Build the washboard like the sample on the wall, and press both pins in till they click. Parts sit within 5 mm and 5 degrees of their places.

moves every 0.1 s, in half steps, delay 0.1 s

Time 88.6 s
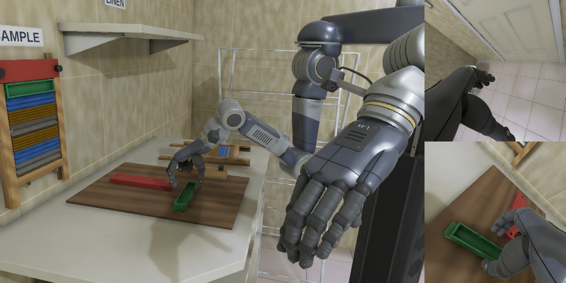C516 R484592457500600500401500517052t515514624i523580625m506581625r490541566l479540559e570584481 L535551332500600500585500552096t515512623i521394624m504394625r487393622l472396602e619545327

hold
hold
R500508502t500505500i500495500m500495500
R500520502
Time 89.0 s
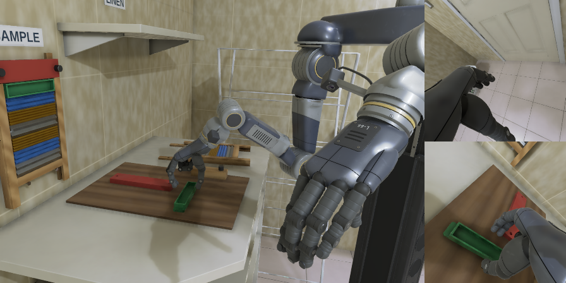C516 R484593457500600500401500517051t515514624i523580625m506580625r490541566l479540559e570584481 L535551333500600500585500552096t515512623i521394624m504394625r487393622l472396602e619545327

R502526502t500505500m500495500
R502528502t500504500i500496500m500495500
R500522502t500503500i500496500m500495500
R500512502t500503500m500495500
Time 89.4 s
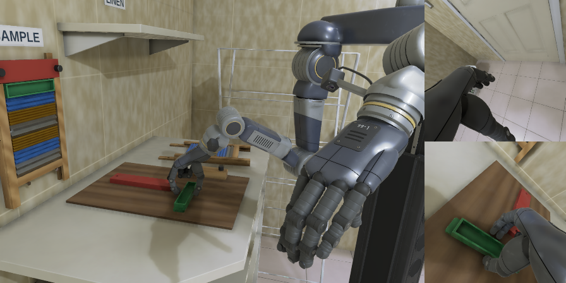C516 R484599457500600500401500517039t515520624i523574625m506573625r490541566l479540559e573584482 L535551333500600500585500552096t515512623i521394624m504394625r487393622l472396602e619545327

R502504502500500500500t500503500i500496500m500495500
Rt500503500m500495500
Rt500504500i500497500m500495500
Rt500499500i500497500m501500500
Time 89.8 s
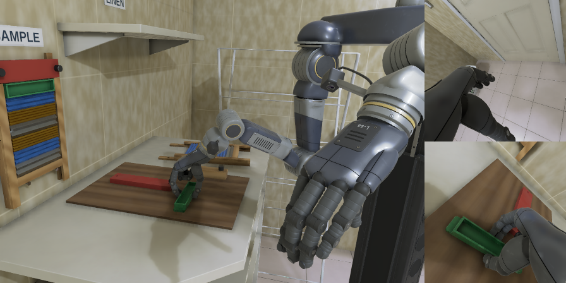C516 R484600457500600500401500517031t515523624i523570625m506567626r490541566l479540559e574584483 L535551332500600500585500552096t515512623i521394624m504394625r487393622l472396602e619545327

Ri500497500
Ri500497500m500501499
Ri500496500
Rt500501500i500501500m499499500
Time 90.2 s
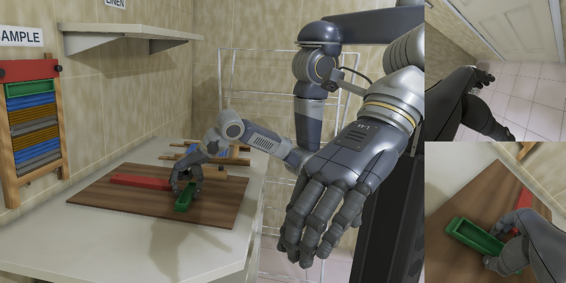C516 R484600457500600500401500517031t515521624i523566625m507568625r490541566l479540559e574584483 L535551333500600500585500552096t515512623i521394624m504394625r487393622l472396602e619545327

R500496502t501508499i500499500m500496500r500500499
R500476502t501515497i500496499m500493498r500500497l500500497
R499454506t501517496i499492498m500492497
R496438527r500500497
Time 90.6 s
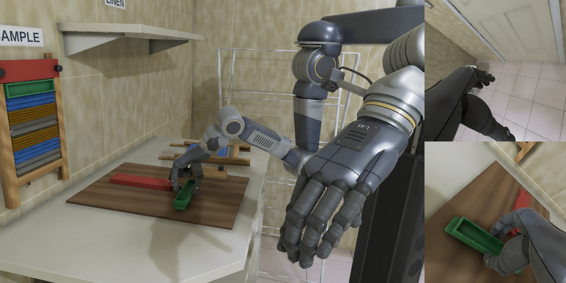C516 R484596458500600500401500517028t515524624i524567625m507567625r490541564l479540557e573584482 L535551333500600500585500552096t515512623i521394624m504394625r487393622l472396602e619545327

R491430554t501516496i499491497m499491497r500500497l501501498
R485444580l501501498
R482464594500498500500i499491498r500500497l501501498
R479480603i499492498l500500498
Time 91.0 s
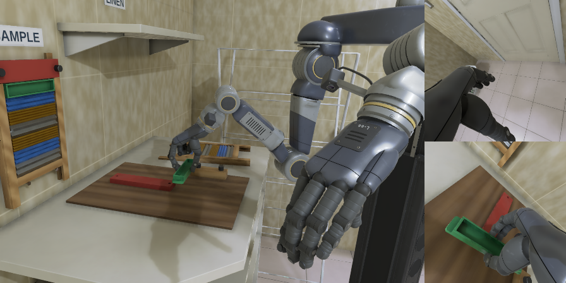C516 R481584471500600500401500517027t515524624i524566625m506566625r490541561l479541555e565583480 L535551332500600500585500552096t515512623i521394624m504394625r487393622l472396602e619545327

R480490607500498500500r500501497l500500498
R480496607e470494517
R480498607r500501498l500501498
R480498607502498500500
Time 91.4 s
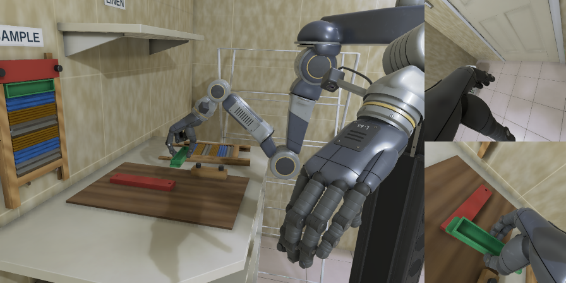C516 R476582494500600499401501515027t515524624i524566625m506566625r490541558l479541552e559582482 L535551333500600500585500552096t515512623i521394624m504394625r487393622l472396602e619545327

R480498607
R480498607r499501499
R481498605
R481498605500498502500
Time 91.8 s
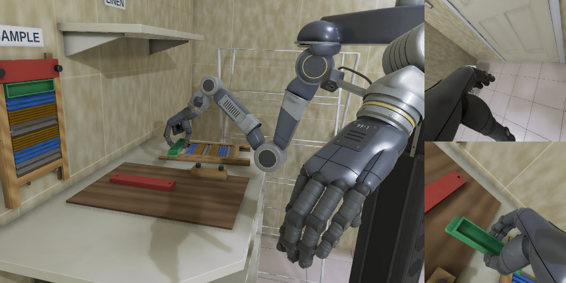C516 R471581518501600500401501514027t515524624i524566625m506566625r490542556l478542551e549579488 L535551333500600500585500552096t515512623i521394624m504394625r487393622l472396602e619545327

R480498607
R480500607
R481502605
R483506602502498500500
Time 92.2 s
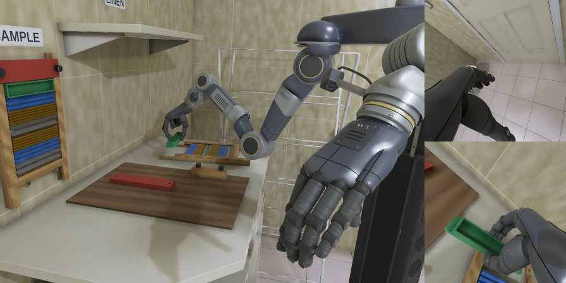C516 R466582542500600499401500513027t515524624i524566625m506566625r490542556l478542551e539574497 L535551333500600500585500552096t515512623i521394624m504394625r487393622l472396602e619545327

R482514598
R484530586
R488544571500500502500
R493546542
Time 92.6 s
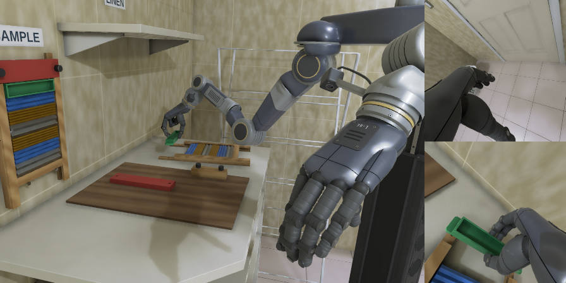C516 R462587563501600499401501512027t515524624i524566625m506566625r490542556l478542551e533566508 L535551333500600500585500552096t515512623i521394624m504394625r487393622l472396602e619545327

R498540513
R502524500
hold
hold
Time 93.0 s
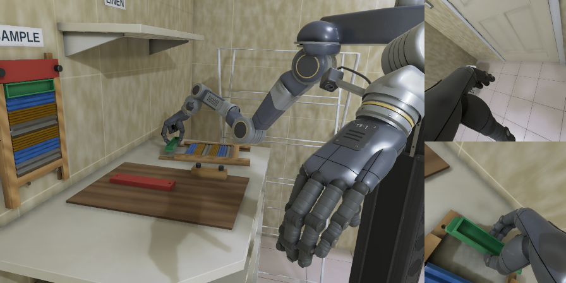C516 R461595567500600500401500512027t515524624i524566625m506566625r490542556l478542551e533565510 L535551333500600500585500552096t515512623i521394624m504394625r487393622l472396602e619545327

hold
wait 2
R502496498
R503496495
hold
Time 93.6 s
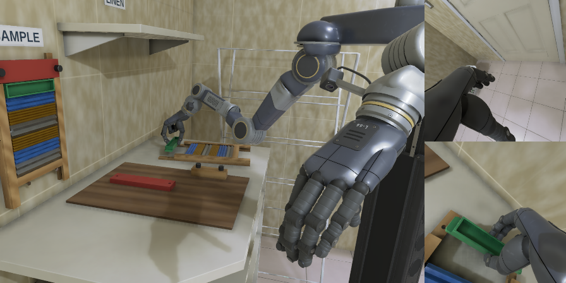C516 R461594567500600500401500512027t515524624i524566625m506566625r490542556l478542551e533566510 L535551333500600500585500552096t515512623i521394624m504394625r487393622l472396602e619545327

hold
hold
R504510501498498500500
R506520501498496500500
R506520501498498500500
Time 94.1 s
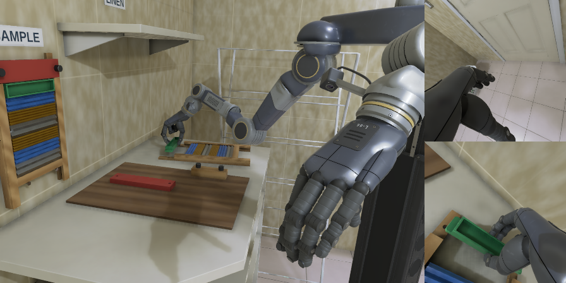C516 R461595566500600499401500511027t515524624i524566625m506566625r490542556l478542551e533566510 L535551333500600500585500552096t515512623i521394624m504394625r487393622l472396602e619545327

R506518501
R508512499
R510504498
R510500498
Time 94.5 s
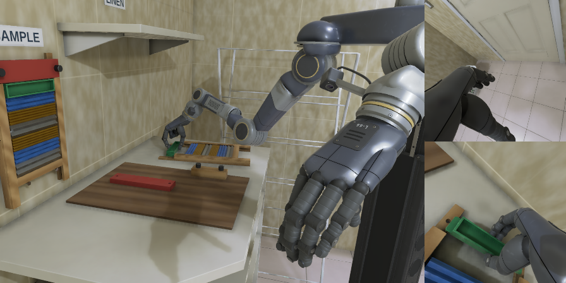C516 R462599566500600498401500510027t515524624i524566625m506566625r490542556l478542551e535567509 L535551333500600500585500552096t515512623i521394624m504394625r487393622l472396602e619545327

R512498498
R510498498
hold
hold
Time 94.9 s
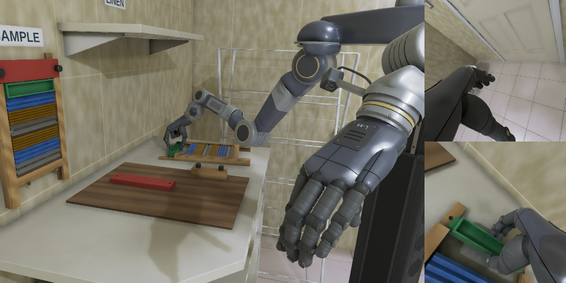C516 R464600566500600499401500510027t515524624i524566625m506566625r490542556l478542551e536568509 L535551333500600500585500552096t515512623i521394624m504394625r487393622l472396602e619545327

Rt500512498i499494499m500494498
R504500499t500504499i500498499m500498499
R506500501t500499500i500501500m500501500
R506498501t500498500i500502500m500502500
R504496499499500492500t500497500i500503500m500503500
